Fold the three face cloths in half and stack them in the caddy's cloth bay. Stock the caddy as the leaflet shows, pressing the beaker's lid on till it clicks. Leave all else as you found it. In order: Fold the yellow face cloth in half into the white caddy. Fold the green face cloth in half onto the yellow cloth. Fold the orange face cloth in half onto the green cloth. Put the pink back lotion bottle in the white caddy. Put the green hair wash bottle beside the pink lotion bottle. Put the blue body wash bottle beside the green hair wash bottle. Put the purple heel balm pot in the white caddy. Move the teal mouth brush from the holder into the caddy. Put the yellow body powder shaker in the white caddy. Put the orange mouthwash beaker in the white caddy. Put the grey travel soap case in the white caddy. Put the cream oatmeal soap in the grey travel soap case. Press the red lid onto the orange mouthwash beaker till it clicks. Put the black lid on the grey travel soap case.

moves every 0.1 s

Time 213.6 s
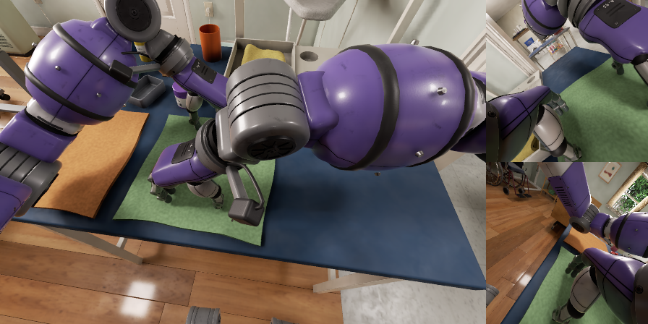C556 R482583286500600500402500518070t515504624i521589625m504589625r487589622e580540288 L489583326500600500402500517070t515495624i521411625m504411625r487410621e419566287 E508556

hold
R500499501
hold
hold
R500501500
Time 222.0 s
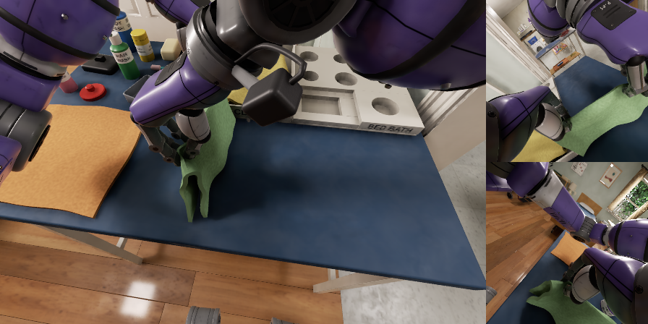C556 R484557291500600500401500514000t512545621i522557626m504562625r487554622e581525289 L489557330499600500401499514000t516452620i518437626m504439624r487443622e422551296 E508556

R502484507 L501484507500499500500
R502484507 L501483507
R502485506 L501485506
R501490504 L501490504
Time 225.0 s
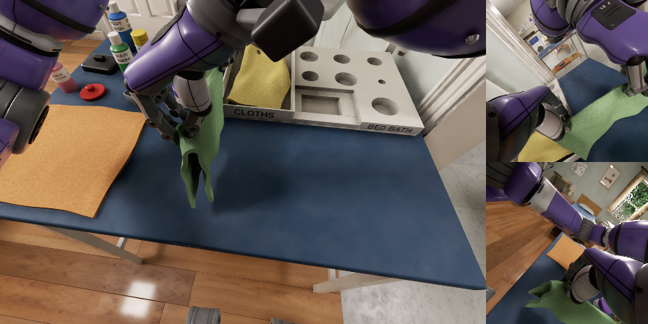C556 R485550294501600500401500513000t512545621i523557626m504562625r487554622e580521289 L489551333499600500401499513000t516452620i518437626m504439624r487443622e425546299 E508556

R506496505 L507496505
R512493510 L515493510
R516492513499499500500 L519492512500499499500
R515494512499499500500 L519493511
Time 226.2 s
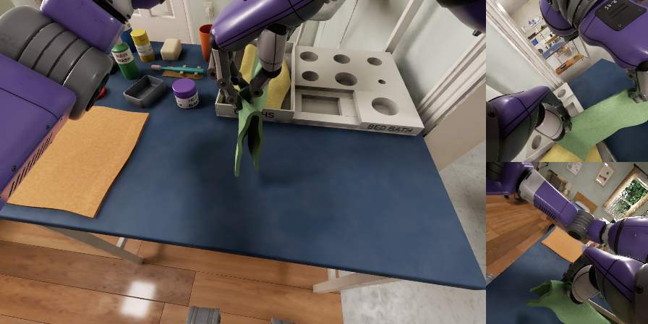C556 R505547307500600499401500517000t512546621i523557626m504562625r487554622e593524282 L514547345500600500401500517000t516452620i518437626m504439624r487443622e448537307 E508556

R519500510500502500500e512499492 L524500508501502500500e520486503
R519500510500502500500 L524500509e519483503
R519500510501502500500 L523500509500502500500i502524491e521483501
R519500510500502499500 L524500509e525485500
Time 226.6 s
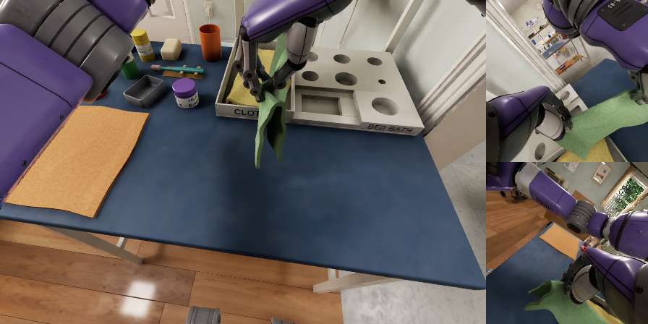C556 R513547311500600500402500520000t512546621i523557626m504562625r487554622e598525279 L524547349500600500402500520000t519452620i523437626m504439625r487443622e456531308 E508556

R519500511500502499500 L525500509501502499500t502479488r500501500
R519500510500502500500 L524500509t500478488
R519500510 L523500509500502500500m501508497
R518500509500501500500 L522500508
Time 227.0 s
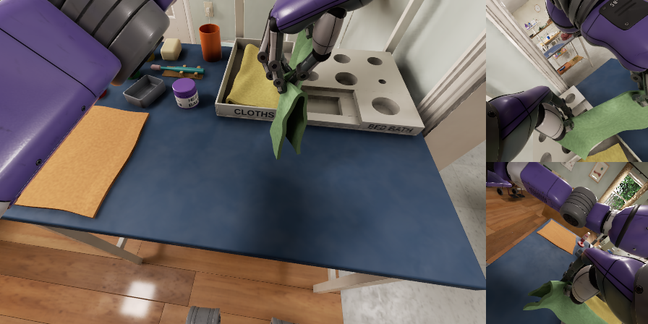C556 R521547316500600500402500522000t512546621i523557626m504562625r487553622e602525276 L534547353500600499402500522000t520452621i526439626m504439625r487444622e469524306 E508556

R511500506500501500500 L515500505501501500500
Lt499477487m500508496
R499500500
hold
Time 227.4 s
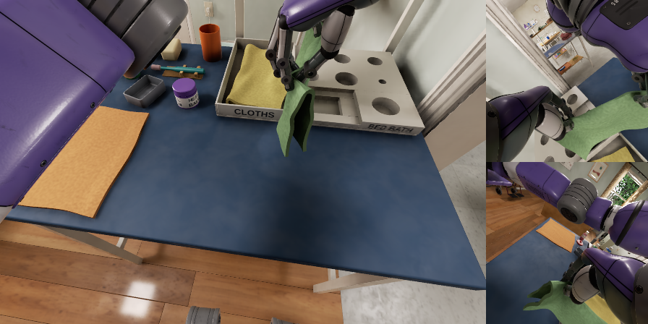C556 R522547317500600500403500523000t512546621i523557626m504562625r487553622e603526275 L536547354500600500403500522000t520452621i526439626m504439625r487444621e475520305 E508556

hold
B502500500
B509499500
R500500501 B518499500
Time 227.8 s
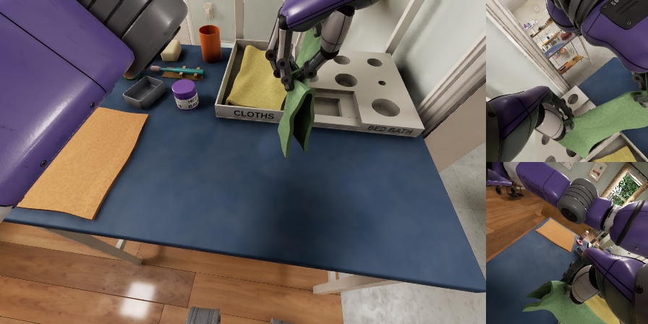C556 R518548317500600500403500523000t512546621i523557626m504562625r487553622e598527275 L532548354500600501403500523000t520452621i526439626m504439625r487444621e470522305 E508556

L501501502499500500500 B523498500
B516499500
hold
L499497496 B500500500
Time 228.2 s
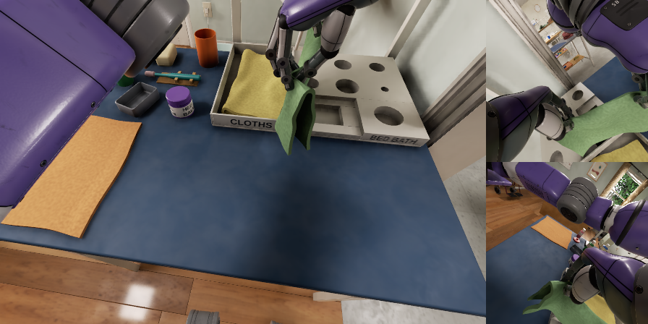C556 R520546316500600500403500524000t512546621i523557626m504562625r487553622e600525273 L535547353500600500403500524000t520452621i526439626m504439625r487444621e473520305 E508556

B501500500
B503500500
B504500500
B505499500
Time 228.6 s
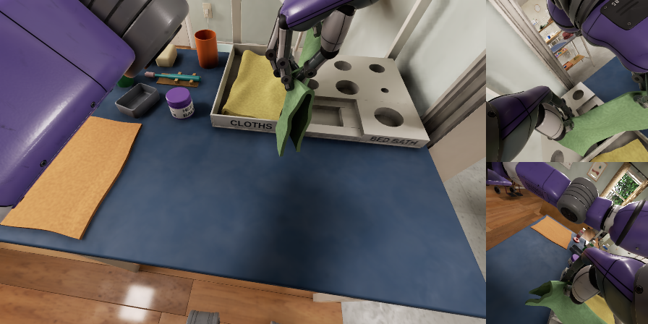C555 R521547317500600500403500524000t512546621i523557626m504562625r487553622e600525274 L535547354500600500403500524000t520452621i526439626m504439625r487444621e473520306 E508556

B506499500
B507499500
B507500500
B508500501
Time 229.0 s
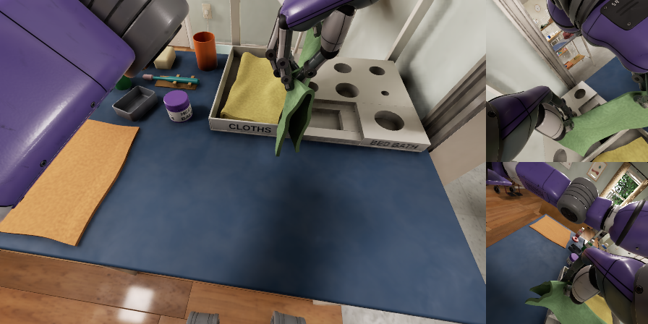C556 R518547320500600500403500523000t512546621i523557626m504562625r487553622e598525277 L532547357500600500403500523000t520452621i526439626m504439625r487444621e470520308 E508556

B509500501
B510499500
B510499500
B510499500
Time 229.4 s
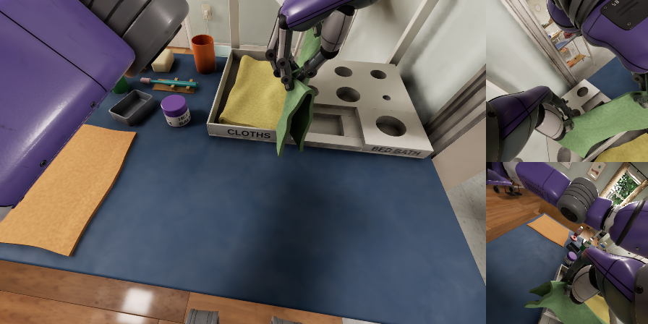C556 R521548315500600500403500523000t512546621i523557626m504562625r487553622e601526273 L535548352500600500403500523000t520452621i526439626m504439625r487444621e473521303 E508556

B510499500
B511499500
B511499500
B512499500
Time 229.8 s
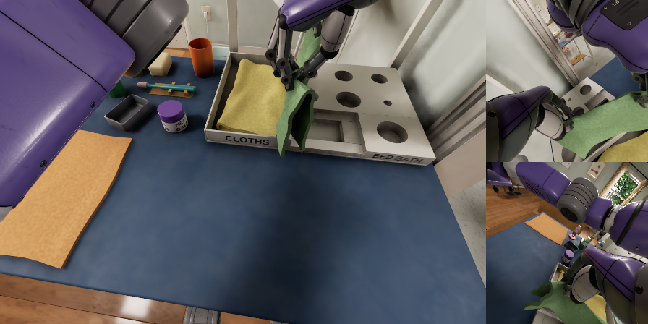C556 R517549316500600500403500523000t512546621i523557626m504562625r487553622e597528273 L531549353500600500403500523000t520452621i526439626m504439625r487444621e469522303 E508556

B511499500
B511499500
B511499500
B511500500
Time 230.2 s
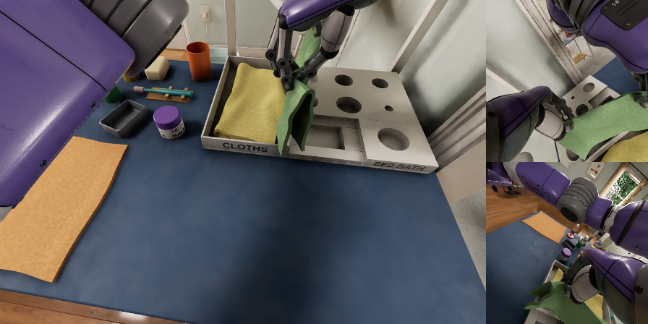C556 R520545319500600500403500523000t512546621i523557626m504562625r487553622e600524276 L535545356500600500403500523000t520452621i526439626m504439625r487444621e473518307 E508556

B511500500
B510499500
B510499500
B509499501
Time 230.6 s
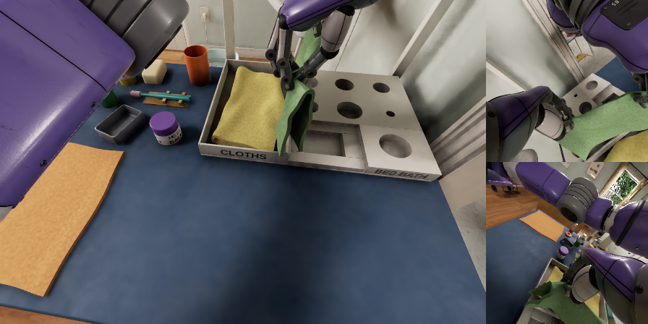C557 R520547316500600500403500523000t512546621i523557626m504562625r487553622e600525274 L534547353500600500403500523000t520452621i526439626m504439625r487444621e472520304 E508556

B508499501
B507499500
B507500500
B506500500
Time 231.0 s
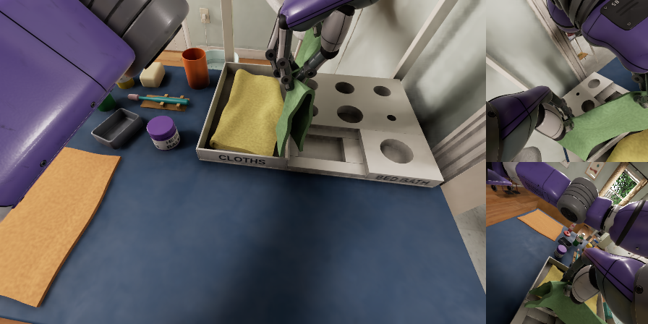C556 R516545320500600500403500523000t512546621i523557626m504562625r487553622e596524277 L531545357500600500403500523000t520452621i526439626m504439625r487444621e469518308 E508556

B506500500
B505500500
B504500500
hold
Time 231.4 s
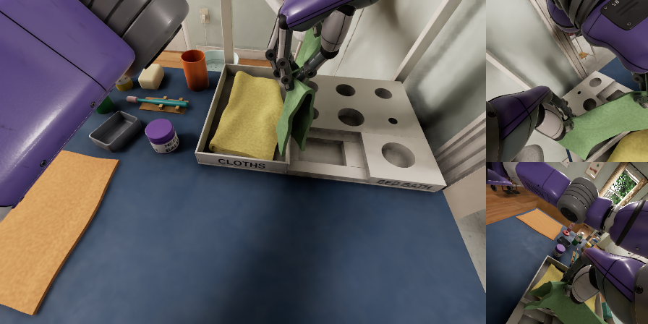C557 R518552315500600500403500524000t512546621i523557626m504562625r487553622e597531273 L532552352500600500403500523000t520452621i526439626m504439625r487444621e470525304 E508556

hold
hold
hold
hold
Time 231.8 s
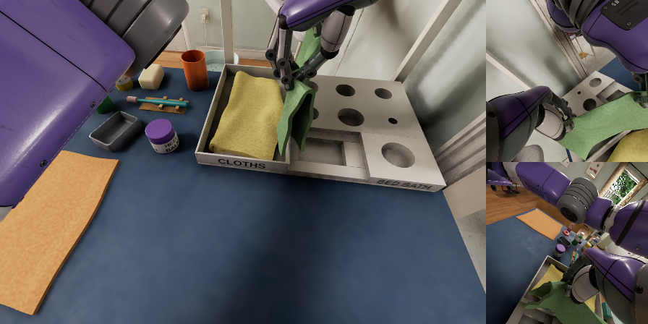C557 R518552315500600500403500524000t512546621i523557626m504562625r487553622e597531273 L532552352500600500403500523000t520452621i526439626m504439625r487444621e470525304 E508556

hold
hold
hold
hold
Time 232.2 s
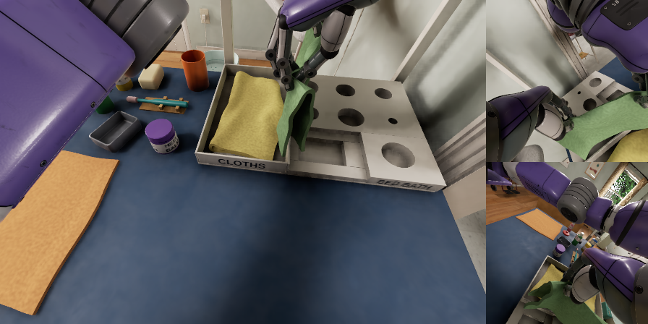C557 R518552315500600500403500524000t512546621i523557626m504562625r487553622e597531273 L532552352500600500403500523000t520452621i526439626m504439625r487444621e470525304 E508556

hold
hold
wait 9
R501504501 L502504500500501500500
R503507501500501500500 L504507500
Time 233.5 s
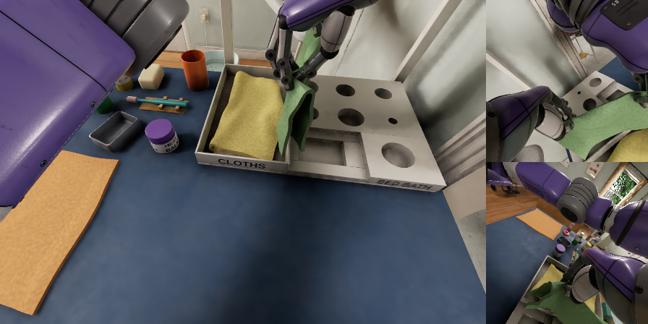C557 R518553315500600500403500523000t512546621i523557626m504562625r487553622e597531273 L532553352500600500403500524000t520452621i526439626m504439625r487444621e470525304 E508556

R504509502500502500500 L505509501500501500500
R503509502 L504509501500501500500
R502509501500501500500 L503509501500502500500
R501508501500501500500 L501508501e503497500
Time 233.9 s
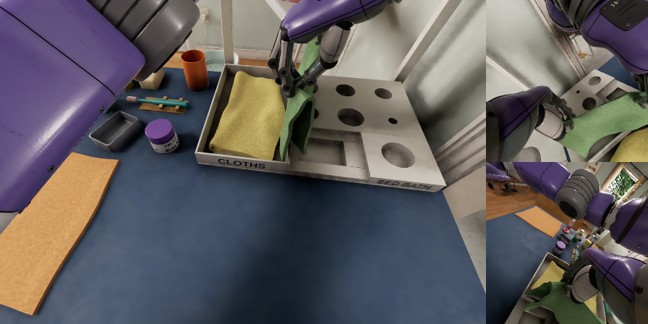C557 R519556316500600500403500525000t512546621i523557626m504562625r487553622e598533272 L534556352500600500403501526000t520452621i526439626m504439625r487444621e473526303 E508556

R500507501 L498506501e495499502
R497505501 L494505502500499500500
R495505501500499500500 L492505502500499500500
R494504501500498500500 L491504502500498500500
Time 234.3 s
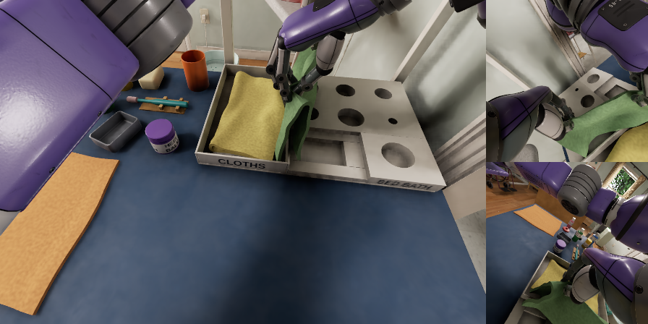C557 R518559316500600500403500526000t512546621i523557626m504562625r487553622e598534272 L532559353500600500403500525000t520452621i526439626m504439625r487444621e470527304 E508556

R495504500500498500500 L491504501
R495504500 L490504502500498500500
R494504500500499500500 L491504502
R494504500500498500500 L491505502500499500500
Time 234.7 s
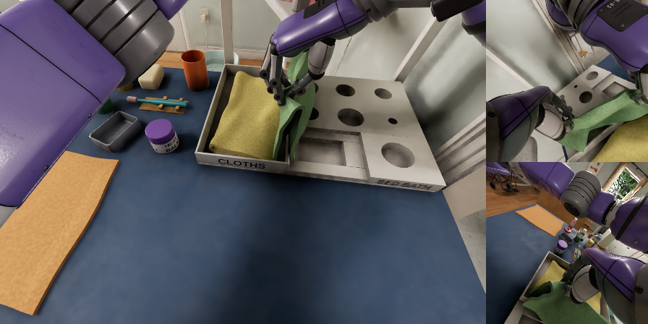C557 R516561316500600500403500523000t512546621i523557626m504562625r487553622e597535273 L528561354500600500403500523000t520452621i526439626m504439625r487444621e464530305 E508556

R494504501 L491504501500499500500
R495504501500498500500 L490504501500498500500
R494504500 L491504501
R494505500 L491505502
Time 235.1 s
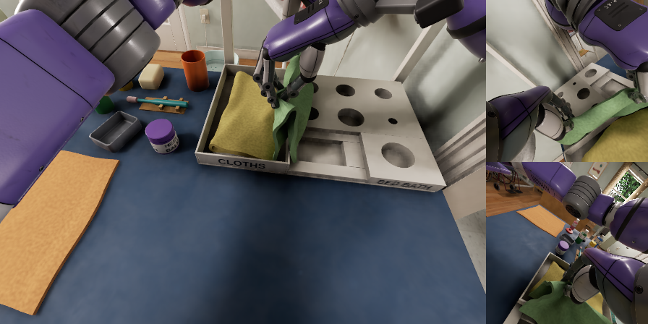C557 R513562317500600500402500521000t512546621i523557626m504562625r487553622e595536275 L524562354500600500402500521000t520452621i526439626m504439625r487444621e460533306 E508556

R493505500500499500500 L491505502500499500500
R494505501 L490505502
R494505501500499500500 L491505501
R494505501 L491505501499499500500
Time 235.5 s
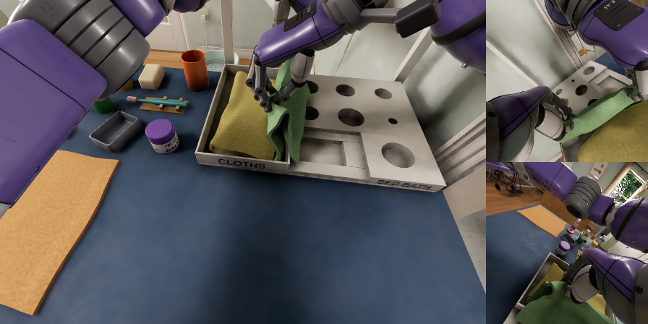C557 R511564317500600500402500520000t512546621i523557626m504562625r487553622e593537276 L521564355500600500402500520000t520452621i526439626m504439625r487444621e456535307 E508556

R493504501501499500500 L491504501
R493504501 L491504502500499500500
R494505500500499500500 L491505502
R495505500 L492505501500499500500
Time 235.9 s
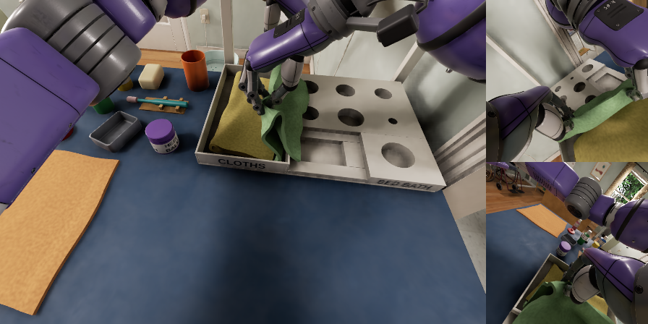C557 R508566317500600500402500519000t512546621i523557626m504562625r487553622e592538277 L517566356500600500402500519000t520452621i526439626m504439625r487444621e453537307 E508556

R496503500500499500500 L495503501
hold
hold
hold
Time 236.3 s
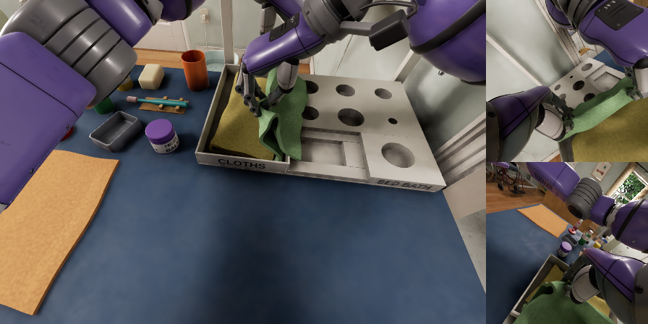C557 R507567317500600500402500518000t512546621i523557626m504562625r487553622e591539278 L516567356500600500402500518000t520452621i526439626m504439625r487444621e451538307 E508556

hold
hold
hold
R497500501 L496500500e494498500
R494501502 L493501501
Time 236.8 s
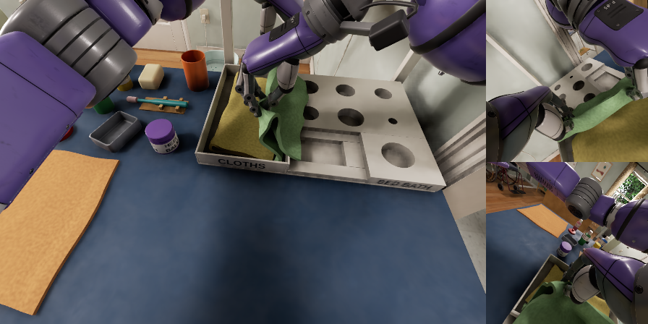C557 R507567317500600500402500518000t512546621i523557626m504562625r487553622e591539278 L515567356500600500402500518000t520453621i526439626m504439625r487444621e451537307 E508556

R493501502 L491501502500499500500
R493501501 L492502501
R493501501500499500500 L492501501
R492501501 L491501501
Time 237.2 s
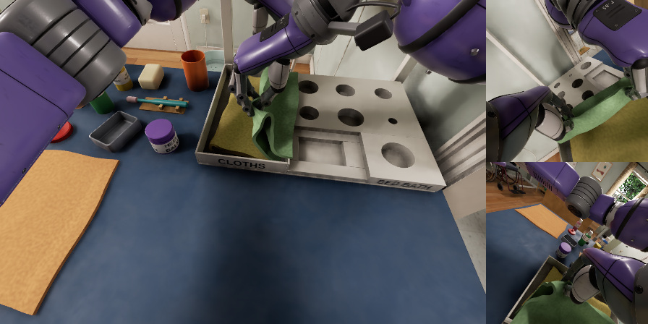C557 R504567318500600500401500517000t512546621i523557626m504562625r487553622e588539280 L512568356500600500401500517000t520453621i526439626m504439625r487444621e448538307 E508556

R493501501 L491501501
R493500501e496497503 L491501501
R493500501e496497503 L492501502500499500500
R493501502500499501500e494498504 L492501502
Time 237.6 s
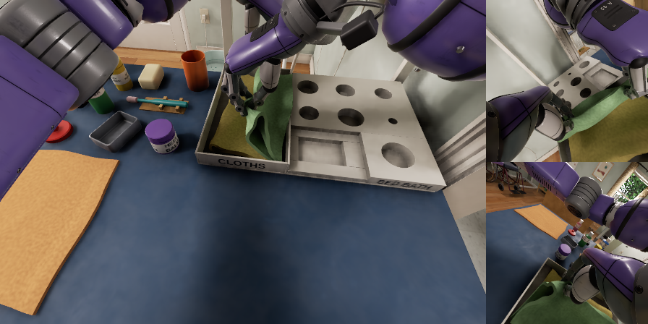C557 R501568319500600500401500517000t512546621i523557626m504562625r487553622e586538281 L508568357500600500401500517000t520453621i526439626m504439625r487444621e445539306 E508556

R493502502 L492501501
R494501501 L492501501
R496500500
R498500500 L498500500
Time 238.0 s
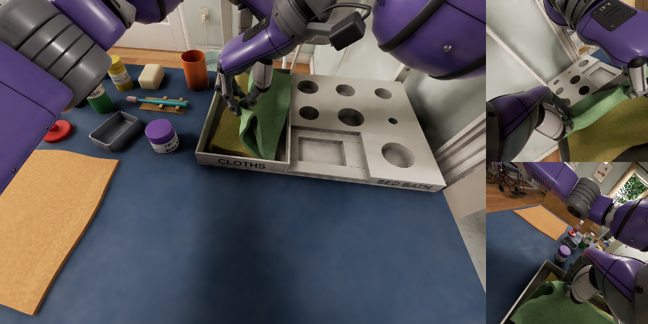C557 R498568319500600500401500516000t512546621i523557626m504562625r487553622e584538282 L505568358500600500401500516000t520453621i526439626m504439625r487444621e443539306 E508556

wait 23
Lr500501500
hold
hold
hold
hold
hold
hold
hold
hold
hold
hold
hold
hold
hold
hold
hold
hold
hold
hold
hold
hold
R498503500 L497502501
R496505500 L495505501500499500500
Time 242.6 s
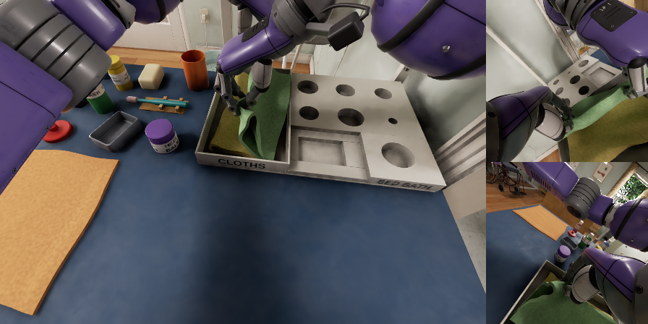C557 R498568319500600500401499516000t512546621i523557626m504562625r487553622e584538282 L505568358500600500401500516000t519453621i527439626m504439625r487445622e443539306 E508556

R495506501500499499500 L493506501
R495506501 L492506501
R494506501500499500500 L492506501500499500500
R494506500 L493506501
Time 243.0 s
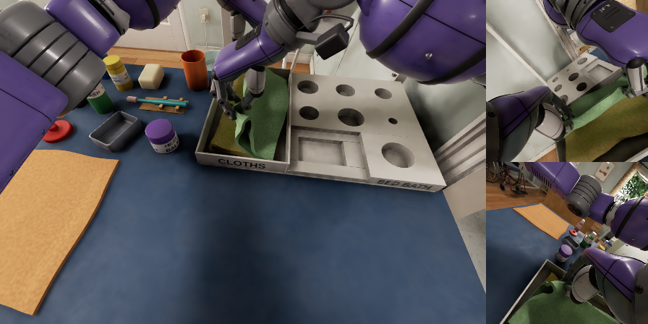C557 R496571319500600500401500515000t512546621i523557626m504562625r487553622e582539283 L502571358500600500401500515000t519453621i527439626m504439625r487445622e440541306 E508556

R495506500 L494506501
R496506500500499500500 L494506501
R496507501 L495507501500499501500
R496508501 L495507501
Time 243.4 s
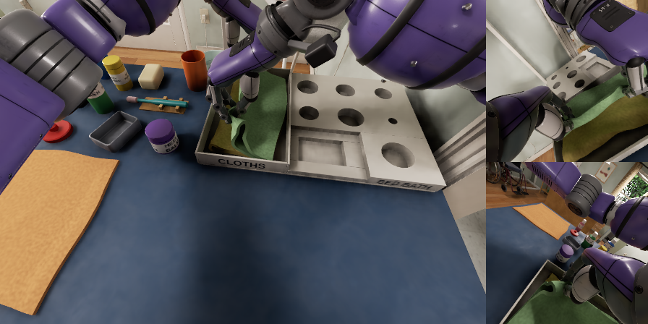C557 R494574320500600500401500514000t512546621i523557626m504562625r487553622e581541284 L499574358500600500401500514000t519453621i527439626m504439625r487445622e438543305 E508556

R496508500 L496508501
R497508500 L496508501
R497507500 L496508501
R497507501 L496508500
